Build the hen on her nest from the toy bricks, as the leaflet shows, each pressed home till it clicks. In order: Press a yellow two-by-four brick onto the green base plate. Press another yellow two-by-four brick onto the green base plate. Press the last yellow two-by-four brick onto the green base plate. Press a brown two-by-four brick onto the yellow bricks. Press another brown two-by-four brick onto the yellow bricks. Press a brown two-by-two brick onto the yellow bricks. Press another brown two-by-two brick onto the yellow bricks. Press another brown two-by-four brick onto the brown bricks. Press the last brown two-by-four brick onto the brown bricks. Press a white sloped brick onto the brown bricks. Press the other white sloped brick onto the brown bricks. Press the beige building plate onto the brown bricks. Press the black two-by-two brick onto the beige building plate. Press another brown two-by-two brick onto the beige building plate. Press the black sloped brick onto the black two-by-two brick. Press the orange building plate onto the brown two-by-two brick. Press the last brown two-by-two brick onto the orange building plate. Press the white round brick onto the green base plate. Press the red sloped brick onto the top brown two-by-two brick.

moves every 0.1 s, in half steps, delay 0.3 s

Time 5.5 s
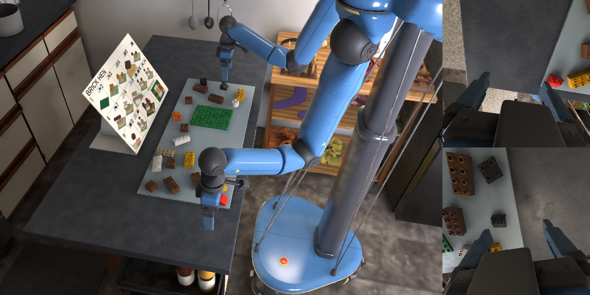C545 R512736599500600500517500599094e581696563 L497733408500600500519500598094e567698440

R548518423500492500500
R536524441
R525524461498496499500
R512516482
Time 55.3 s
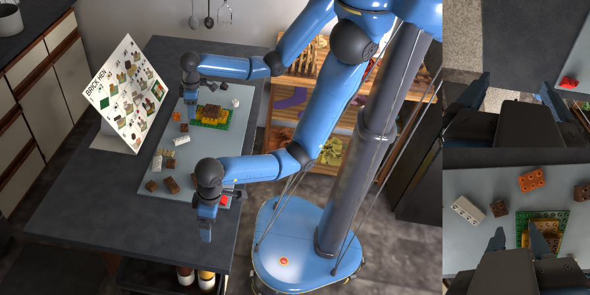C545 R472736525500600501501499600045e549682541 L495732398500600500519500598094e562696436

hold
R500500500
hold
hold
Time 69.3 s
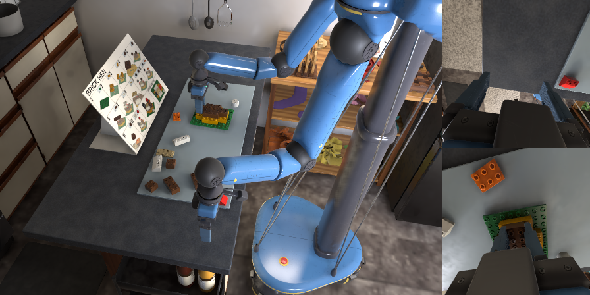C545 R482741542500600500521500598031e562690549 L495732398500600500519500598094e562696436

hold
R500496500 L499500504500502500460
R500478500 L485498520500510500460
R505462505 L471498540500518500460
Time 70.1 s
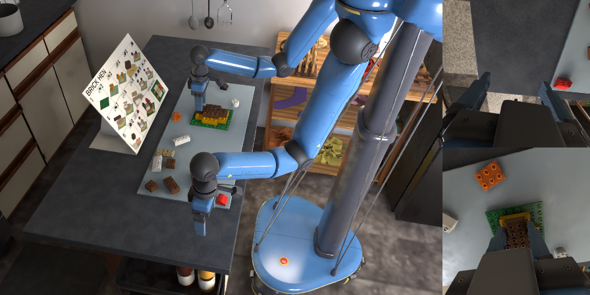C545 R485734544500600500521500598042e563691550 L490732406500600500531500595077e560696437

R574502578500498500500 L451510573500536500500
R573506576 L449512573502534499500
R573508576 L446512572502534501500
R571508577 L448512571501534502500
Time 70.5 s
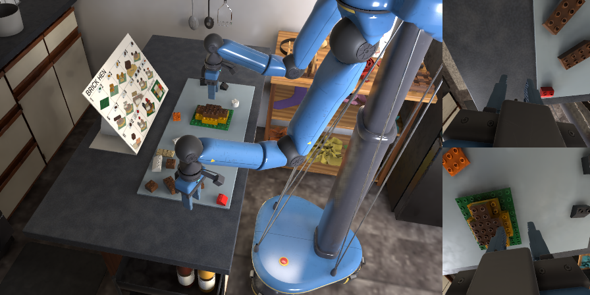C545 R500732560499600500521500598042e576696554 L479733422500600499555500583031e554695440

R571508577501498498500 L450516569500534500500
R571508577 L455520565500530500500
R568506573 L465522550501524502500
R565502566 L476522535501516502500
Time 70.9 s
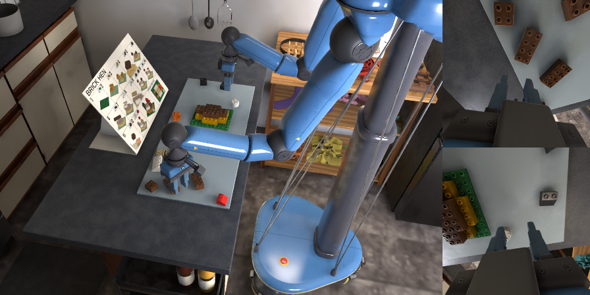C545 R516734576500600500520500598042e589698555 L467736438500600500575500566031e545692444

R550502551 L488514516502508499500
R536504536502498499500
R520502520
R506500507
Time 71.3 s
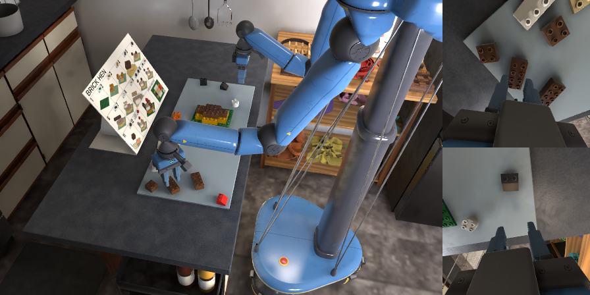C545 R530735591500600500519500598042e597699554 L462741446501600500583499555031e541690446

hold
hold
hold
hold
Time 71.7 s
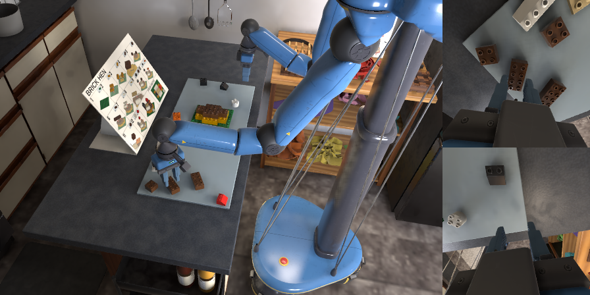C545 R532735593500600500519500598042e598699554 L462741446501600500583499555031e541690446

R500500500
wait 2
L501506504
L499514504499500502500
L499518502
L501514502
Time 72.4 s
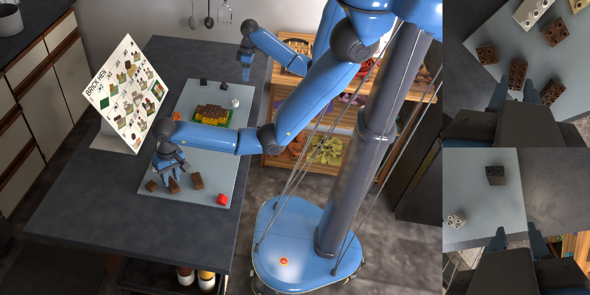C545 R532735593500600500519500598042e598699554 L462741446501600500583499556031e541690446

L500508500
hold
hold
L500498500500500500469
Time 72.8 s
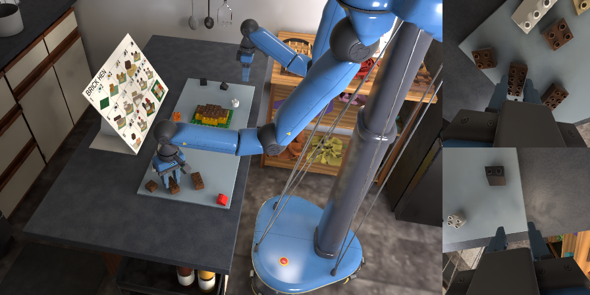C545 R532735593500600500519500598042e598699554 L462745447500600500583500556031e542690446

hold
hold
hold
hold
L502500499
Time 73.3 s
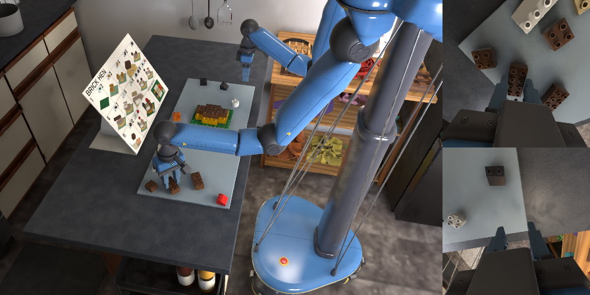C545 R532735593500600500519500598042e598699554 L461745447500600500583500556028e541690446

L502496499
L500472500
L503448505500498500500
L515448535500492500500
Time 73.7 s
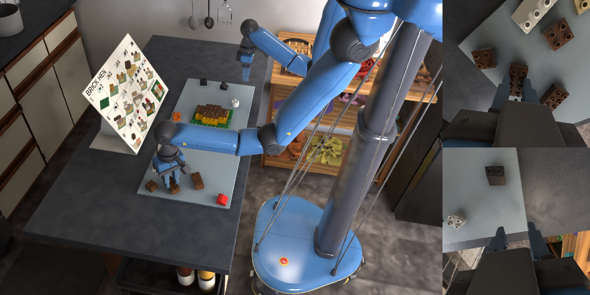C545 R532735593500600500519500598042e598699554 L462744447500600500583500556025e542690446

L530460567499484498500
L540474589499478498500
L544484600502476499500
L547490603502476499500
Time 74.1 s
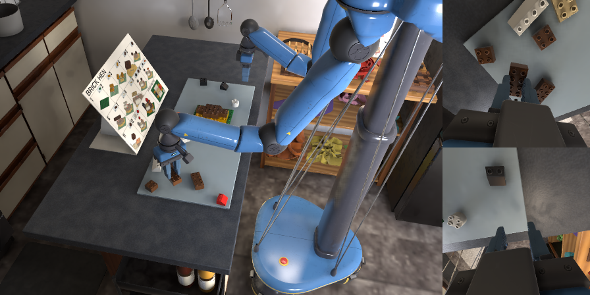C545 R532735593500600500519500598042e598699554 L466733456500600499578501563025e543691449

R500500500 L545492602502476499500
L545492602502476499500
L545492602502476499500
L545492602502476499500
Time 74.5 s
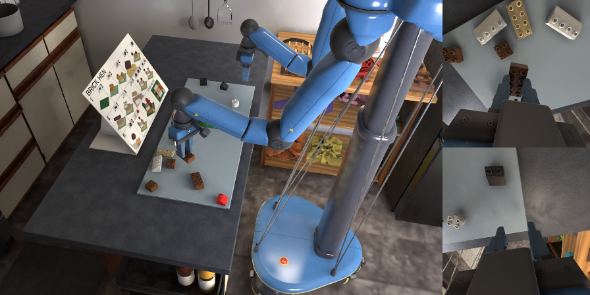C545 R532735593500600500519500598042e598699554 L476731479499600500565501576025e549693455

L545492602500476500500
L545492604499476498500
L545492604501476498500
L545490602502474499500
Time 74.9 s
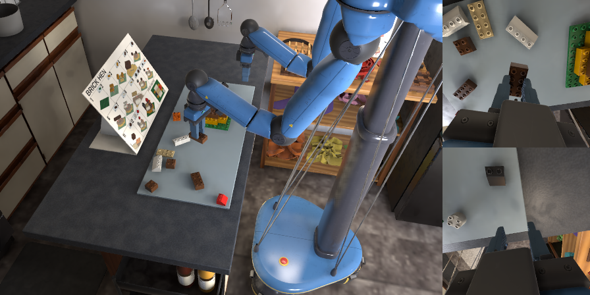C545 R531735593500600500519500598042e598699554 L486729501499600499550501587025e553693462

L544492600502474499500
L542498599502478499500
L538504591502480499500
L531514573502482499500
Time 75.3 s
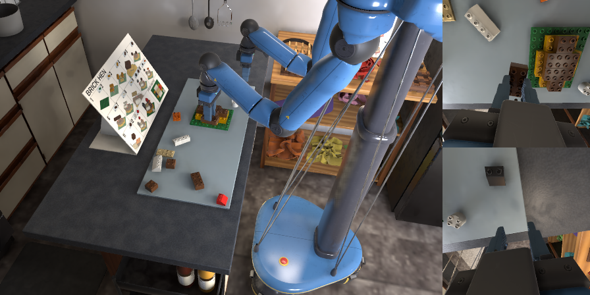C545 R531735593500600500519500598042e598699554 L495728521500600499534501594025e553691471

L523520550502488499500
L510514524500494500500
hold
L500500500
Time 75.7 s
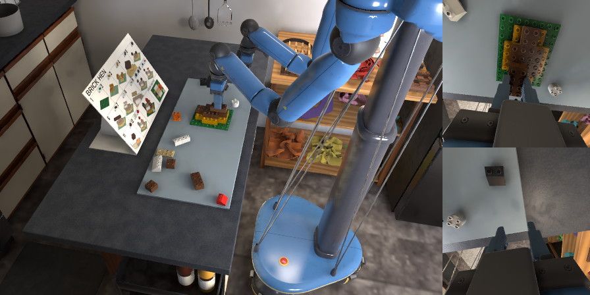C545 R532735593500600500519500598042e598699554 L503731538500600500522500598025e553689478

hold
hold
L499500498
L499502498
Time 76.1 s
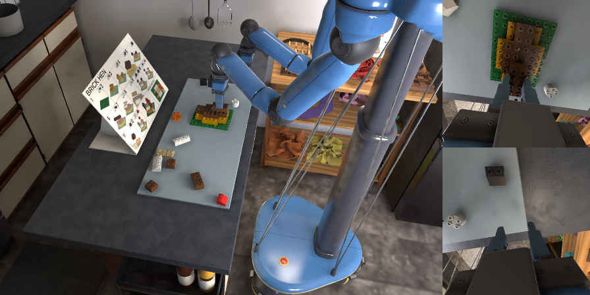C545 R531735593500600500519500598042e598699554 L503731538500600499521501598025e553689478

L499506498
L500508500
L500512500
L500518500
L500526500
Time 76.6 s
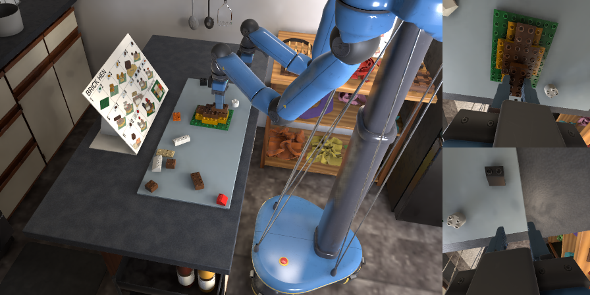C545 R532735593500600500519500598042e598699554 L503732538500600499521501598025e553689478

L500534500
L500532498
L500528498
L500514498
